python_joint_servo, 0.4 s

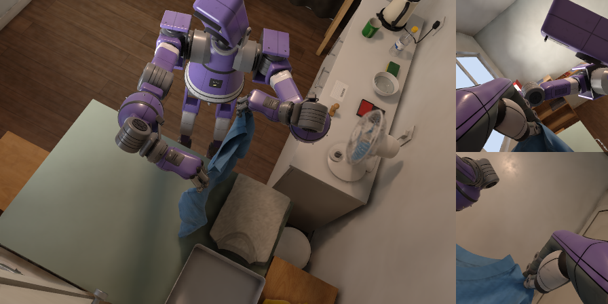R joints 123 3 -16 13 82 -82 -51, 613 -17 1486, 22 57 -79, 29 74 61, 0, tips 14 39 125, 22 48 125, 6 49 127, -12 47 122. L joints 109 22 -27 69 126 -107 -26, 366 73 1485, -14 -41 -90, 28 85 -43, 0, tips 15 -40 125, 21 -51 126, 5 -51 126, -13 -47 122. Torso joints 522. Base. Camera 941 -74 2426, -41 11 -91, -10 98 16
right.servo_j([2.152, 0.060, -0.278, 0.221, 1.425, -1.423, -0.896])
right.gripper.move(0.000)
right.move_thumb(0.014, 0.039, 0.125)
right.move_index(0.022, 0.048, 0.125)
right.move_middle(0.006, 0.049, 0.127)
right.move_ring(-0.012, 0.047, 0.122)
left.servo_j([1.911, 0.386, -0.467, 1.213, 2.206, -1.869, -0.461])
left.gripper.move(0.000)
left.move_thumb(0.015, -0.040, 0.125)
left.move_index(0.021, -0.051, 0.126)
left.move_middle(0.005, -0.051, 0.126)
left.move_ring(-0.013, -0.047, 0.122)
torso.move(0.522)
base.move(0.000, 0.000, 0.000)

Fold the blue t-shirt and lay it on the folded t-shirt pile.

right.servo_j([2.126, 0.061, -0.222, 0.277, 1.363, -1.443, -0.871])
right.move_thumb(0.020, 0.077, 0.105)
right.move_index(0.019, 0.029, 0.115)
right.move_middle(0.005, 0.036, 0.119)
left.servo_j([1.916, 0.375, -0.469, 1.202, 2.213, -1.888, -0.474])
left.move_thumb(0.020, -0.076, 0.105)
left.move_index(0.019, -0.028, 0.114)
left.move_middle(0.005, -0.040, 0.119)
left.move_ring(-0.013, -0.048, 0.121)
